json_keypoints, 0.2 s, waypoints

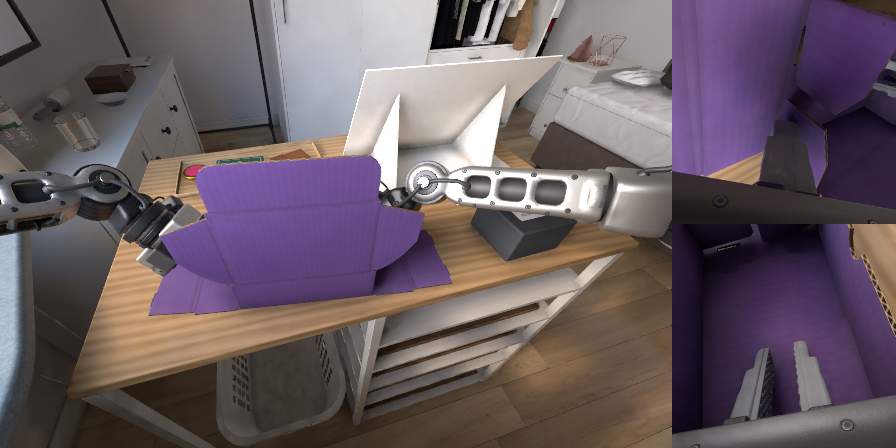R 451 -55 838, 3 70 -72, 100 -2 2, 19. L 423 126 852, -21 -65 -73, -2 -74 67, 0. Base. Head -8 44. Camera 120 -11 1240, 71 -10 -69, -14 -99 0
{"right": {"points": [448.0, -138.3, 924.4, 431.4, -54.4, 837.9, 470.8, -55.2, 838.6]}, "left": {"points": [448.7, 204.0, 939.1, 423.0, 118.4, 858.4, 423.4, 133.2, 845.0]}, "base": [0.0, 0.0, 0.000], "head": [-0.140, 0.768]}

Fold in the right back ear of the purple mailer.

{"right": {"points": [444.5, -137.8, 908.2, 426.1, -54.6, 821.5, 466.0, -55.4, 821.4]}, "left": {"points": [459.4, 158.2, 941.7, 419.4, 81.1, 858.2, 419.8, 97.3, 845.7]}, "head": [-0.140, 0.767]}
